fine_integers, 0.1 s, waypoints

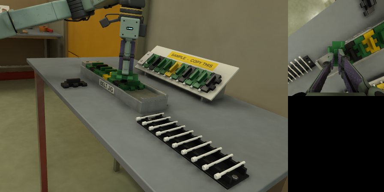R 565 -434 108, -1 1 -100, 54 84 0, 9. Base. Camera 190 -1006 269, 59 73 -34, 80 -59 11
56528,-43398,10839,-8758,-30086,-72,929,0,0,0

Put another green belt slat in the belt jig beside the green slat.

60387,-45946,9811,-535,-31453,25,573,5,29,-4
